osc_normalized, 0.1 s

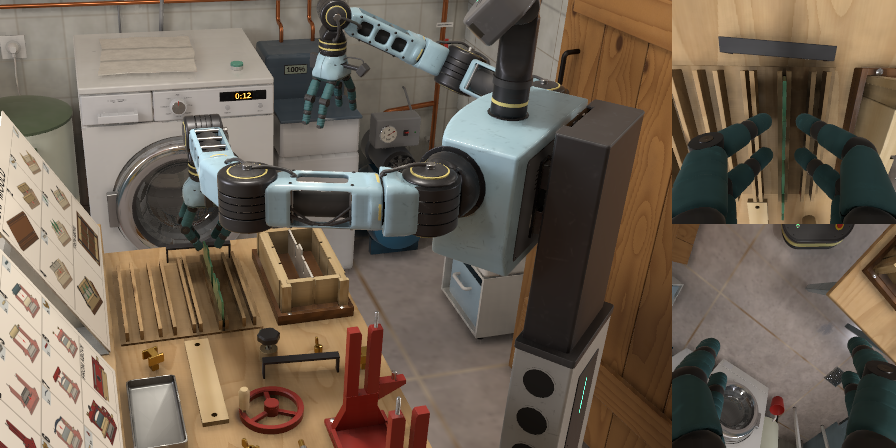R 538 -206 229, 0 0 -100, 0 100 0, 112, tips 19 -66 131, 19 66 131, -19 66 131, -19 -66 131. L 552 199 89, 0 0 -100, -66 -75 0, 21, tips 19 18 131, 19 -19 131, -19 -19 131, -19 18 131. Base. Camera -449 1347 955, 46 -75 -48, -84 -54 4

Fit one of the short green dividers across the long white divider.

[0.000, 0.000, 0.000, 0.000, 0.000, 0.000, -1.00, 0.000, 0.000, 0.000, 0.000, 0.000, 0.000, 0.000, 0.000, 0.000, 0.000, 0.000, 0.000, 0.002, -0.001, -0.047, 0.000, 0.000, 0.000, 0.72, 0.000, -0.033, 0.000, 0.000, 0.032, 0.000, 0.000, 0.032, 0.000, 0.000, -0.028, 0.000, 0.000, 0.000, 0.000]
